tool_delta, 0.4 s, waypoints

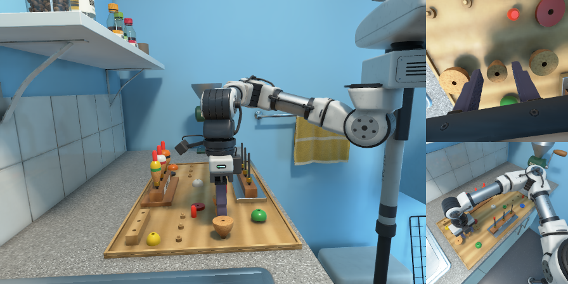R 10 252 563, 0 100 0, -2 0 100, 42. Base. Camera 299, -1 19 98, 100 3 0

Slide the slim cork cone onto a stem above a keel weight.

R500500505500500499478 B500500500
